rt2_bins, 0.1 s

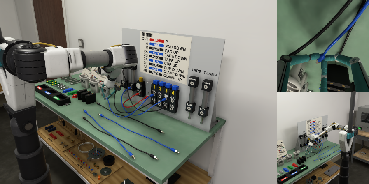R 604 175 51, 9 48 -87, -94 32 8, 8, tips 0 -15 199, 5 7 198, -4 6 198. Base. Camera -223 -933 668, 67 63 -38, 69 -72 1

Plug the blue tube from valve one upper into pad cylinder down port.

0 119 128 131 128 128 121 246 128 128 128 128 128 128 128 128 128 128 128 128
